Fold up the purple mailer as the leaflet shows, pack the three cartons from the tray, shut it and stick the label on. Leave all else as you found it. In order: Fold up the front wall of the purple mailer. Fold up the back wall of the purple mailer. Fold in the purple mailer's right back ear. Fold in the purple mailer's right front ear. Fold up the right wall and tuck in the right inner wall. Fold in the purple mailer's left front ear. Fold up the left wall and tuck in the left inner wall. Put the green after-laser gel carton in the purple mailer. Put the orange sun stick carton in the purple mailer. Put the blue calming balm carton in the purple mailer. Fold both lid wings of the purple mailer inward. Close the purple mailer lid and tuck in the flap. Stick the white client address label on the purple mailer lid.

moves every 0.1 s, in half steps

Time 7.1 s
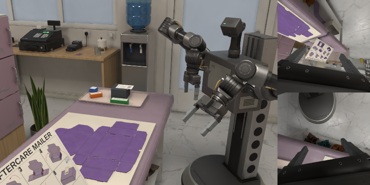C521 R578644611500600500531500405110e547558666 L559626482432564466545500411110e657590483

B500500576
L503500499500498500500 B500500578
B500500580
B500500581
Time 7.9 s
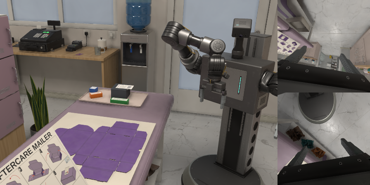C521 R600644581500600500571500430110e548558616 L642627458455564438581500441110e729590503

L497498501 B500500566
B500500560
B500500551
L497500501 B500500544
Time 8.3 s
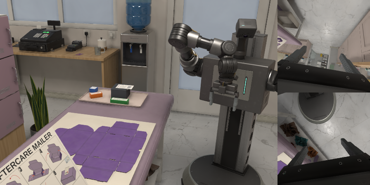C521 R611644573500600500582500443110e554558598 L673627459466564431590500456110e752590520

B500500536
L497500501 B500500526
R497500501 B500500516
L494498499498502499500
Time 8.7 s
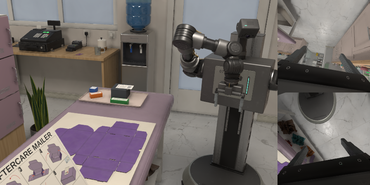C521 R616644570500600500586500449110e558558589 L686627461471564429593500462110e762590529

B507500501
B518500499
B531500499
L498506495 B542500499
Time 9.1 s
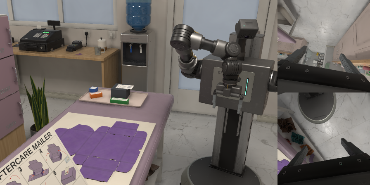C521 R611644563500600500586500449110e554558583 L680626453471564429592500462110e758590522

B552500500
R498500499 B558500500
B562500500
B564500500
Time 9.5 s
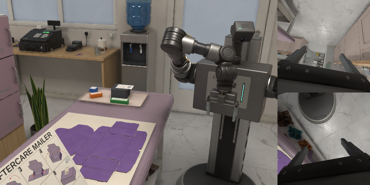C521 R598644541500600500586500449110e542558563 L667626431471564429592500462110e746590502

B563500500
B558500500
B551500500
B542500500
